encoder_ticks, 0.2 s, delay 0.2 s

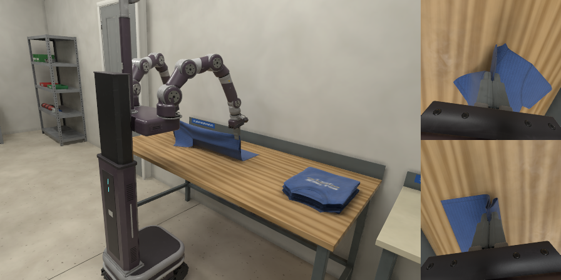R joints 16 34 31 86 0 18 -106, 495 -315 171, 18 -5 -98, -98 1 -18, 5. L joints 15 37 25 89 2 17 -107, 500 308 172, 18 4 -98, 98 -1 18, 4. Torso joints 822. Base. Camera -765 -1225 617, 71 64 -29, 68 -73 4
2233,2439,2398,3029,2049,2250,846,5,2223,2473,2336,3061,2065,2246,830,4,822,0,0,2048

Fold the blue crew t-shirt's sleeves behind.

2221,2419,2361,3004,2045,2296,859,0,2213,2451,2300,3035,2063,2296,843,0,822,0,0,2048
